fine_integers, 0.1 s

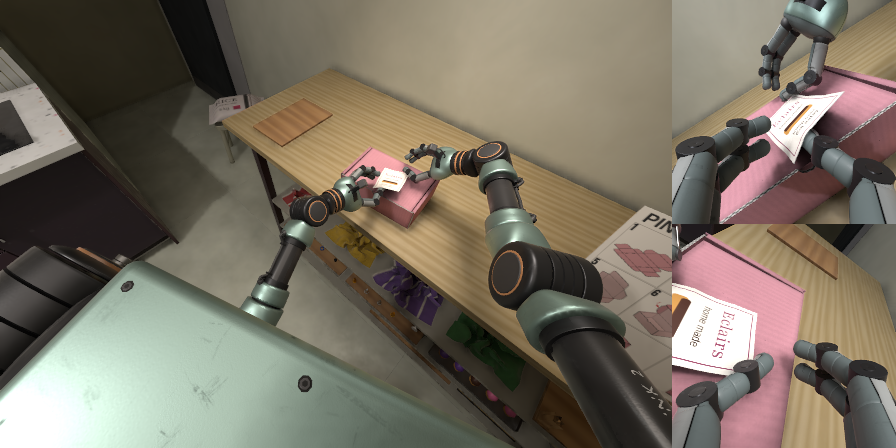R 736 66 100, 31 76 -56, 88 0 48, 17, tips 0 -18 145, 12 16 146, -12 16 146. L 616 131 108, 87 -42 -25, -49 -70 -52, 25, tips 0 23 147, 12 -19 146, -12 -20 146. Base. Camera 118 30 626, 52 23 -82, 41 -91 0
73610,6589,9961,-15955,-20185,-13047,1726,0,-1792,14538,1152,1641,14649,-1152,1648,14638,61564,13051,10802,-21276,11794,-18714,2489,0,2255,14667,1151,-1928,14639,-1152,-1958,14631,0,0,0

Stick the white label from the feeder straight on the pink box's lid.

73538,6501,9549,-15981,-20213,-12971,2358,0,-2305,14697,1152,1673,14660,-1152,1680,14649,61634,13046,10775,-21280,11799,-18708,2538,0,2228,14699,1151,-1983,14715,-1152,-1984,14626,4,-22,-3
